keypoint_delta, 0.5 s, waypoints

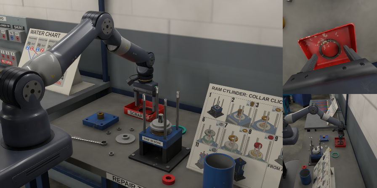R 10 626 1459, 0 100 1, -78 0 63, 90. Base. Camera 665, -1 36 93, 100 2 0

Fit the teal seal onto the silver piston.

R521473468505500497496501500 B500500500
